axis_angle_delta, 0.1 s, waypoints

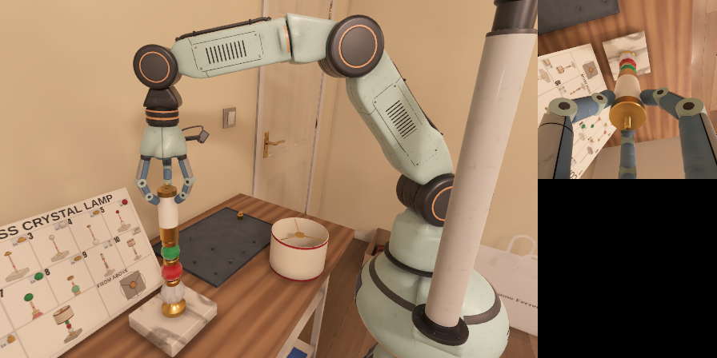R 471 346 349, 0 0 -100, -72 70 0, 34, tips 0 -25 147, 22 12 146, -21 13 146. Base. Camera 13 726 612, 46 -81 -35, -86 -51 7

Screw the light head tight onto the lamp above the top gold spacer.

position: 0.0 -0.1 0.1; rotation: 0.00 0.00 -1.00 50.4; gripper: 1.9; thumb: 0.0 1.4 -0.6; index: -1.6 -0.8 -0.7; middle: 1.6 -1.0 -0.8
base: 0.0 0.1 0.0
